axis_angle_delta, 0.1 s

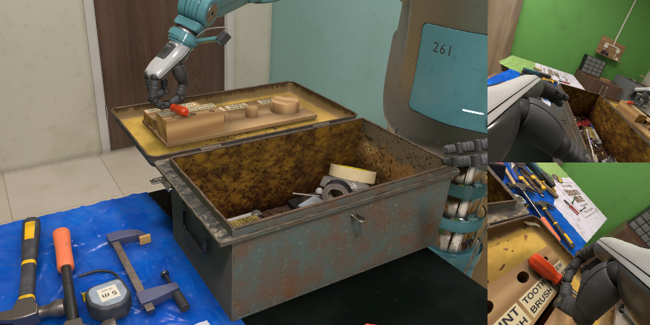R 577 -398 946, -2 4 -100, 100 -2 -2, 0, tips 19 37 106, 21 51 108, 6 45 63. L 377 159 1004, 1 -92 -39, -99 4 -12, 96, tips 15 12 123, 21 -106 124, 4 -106 125. Base. Camera 1090 452 1321, -58 -68 -45, -77 64 2

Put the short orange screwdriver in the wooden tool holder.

right position: 0.0 0.0 0.0; thumb: 0.0 -0.3 0.0; index: 0.1 0.3 0.0; middle: 0.0 0.0 0.0
base: 0.0 0.0 0.0
